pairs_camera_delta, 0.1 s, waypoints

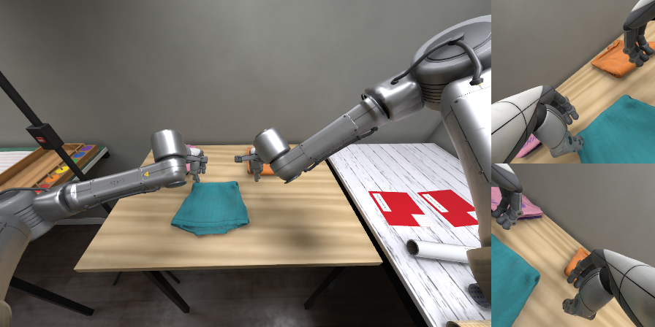R 37 39 674, 0 76 65, -11 -64 76, 30, tips 15 28 134, 25 73 135, 6 74 136, -12 74 132. L -174 43 669, 0 76 65, -7 65 -76, 30, tips 15 -27 134, 24 -74 135, 6 -73 135, -11 -74 131. Base. Camera 560, 0 -76 -65

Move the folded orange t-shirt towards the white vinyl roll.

R: position x=+3 y=-4 z=+3 rotation rx=-0.3 ry=+0.0 rz=+0.0 grip=+2 thumb thumb_x=+0 thumb_y=-1 thumb_z=+0 index index_x=+0 index_y=+2 index_z=+0 middle middle_x=+0 middle_y=+1 middle_z=+0 ring ring_x=+0 ring_y=+1 ring_z=+0 | L: position x=+0 y=+0 z=+1 rotation rx=+0.0 ry=+0.2 rz=+0.8 grip=-1 thumb thumb_x=+0 thumb_y=+0 thumb_z=+0 middle middle_x=+0 middle_y=+0 middle_z=+0 | base forward=+0 left=+0 turn_left=+0.0
